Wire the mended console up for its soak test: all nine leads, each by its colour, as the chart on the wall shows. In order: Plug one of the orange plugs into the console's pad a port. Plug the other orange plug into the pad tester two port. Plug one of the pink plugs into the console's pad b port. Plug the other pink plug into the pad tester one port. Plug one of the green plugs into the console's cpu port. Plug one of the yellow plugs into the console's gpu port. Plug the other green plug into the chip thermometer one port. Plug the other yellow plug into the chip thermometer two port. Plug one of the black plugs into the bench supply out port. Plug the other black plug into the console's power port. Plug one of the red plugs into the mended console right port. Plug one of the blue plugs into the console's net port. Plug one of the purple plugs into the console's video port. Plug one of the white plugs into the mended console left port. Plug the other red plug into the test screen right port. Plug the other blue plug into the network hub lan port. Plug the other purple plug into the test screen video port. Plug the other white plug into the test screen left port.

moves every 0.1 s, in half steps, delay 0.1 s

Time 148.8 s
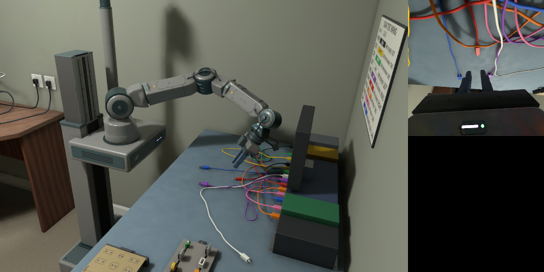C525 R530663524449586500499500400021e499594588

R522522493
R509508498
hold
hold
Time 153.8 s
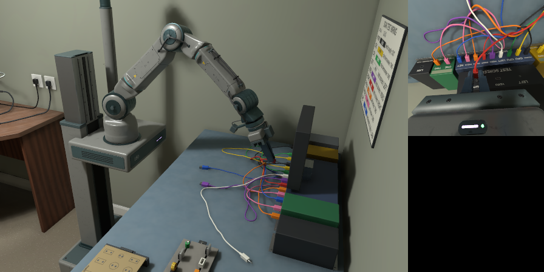C525 R560643497547586482537500593011e472549552

hold
hold
hold
R512498491500498502500
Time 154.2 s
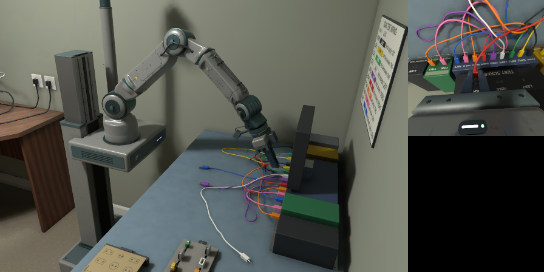C525 R562645496547586482536500593011e473550551

R523494483497496503500
R523496483
R519498490
R516498492
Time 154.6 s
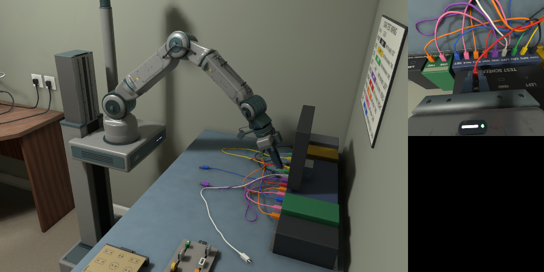C525 R566644493546587482534502594011e477553551

R516500493
R518500494
R518500492500500498500
R523502491
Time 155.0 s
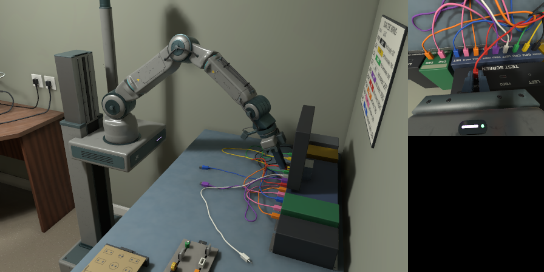C525 R569644492546587482535502594011e479556550

R523502491499500496500
R523502491
R514502495
R505500497498500500500
